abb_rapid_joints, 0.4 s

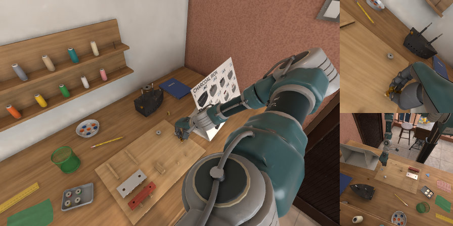R joints 63 105 -116 106 5 -11 89, 289 -528 58, -1 -1 -100, 97 -26 -1, 3, tips 15 37 124, 24 54 126, 6 54 125, -10 42 56, -22 42 51. Torso joints 784. Base. Head -60 45. Camera 92 -77 709, 36 -61 -71, -86 -51 0
MoveAbsJ [63.1,105.5,-116.1,105.5,5.1,-11.3,89.4], vmax, fine, tool0;
g_MoveTo 2.6;
Set_thumb [15.0,36.7,124.0];
Set_index [23.8,54.0,125.7];
Set_middle [5.7,54.4,125.1];
Set_ring [-10.1,41.5,56.3];
Set_little [-21.7,41.6,51.1];
Set_torso [784.5];
Set_base [0.0,0.0,0.0];
Set_head [-59.5,44.7];

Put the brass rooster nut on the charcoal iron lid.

MoveAbsJ [52.0,111.3,-100.4,112.3,12.1,-12.9,82.8], vmax, fine, tool0;
g_MoveTo 0.0;
Set_thumb [18.0,59.0,114.8];
Set_index [21.0,42.4,120.8];
Set_middle [5.2,44.1,119.4];
Set_ring [-10.1,43.5,55.3];
Set_little [-21.4,41.8,50.6];
Set_base [0.1,0.0,0.0];
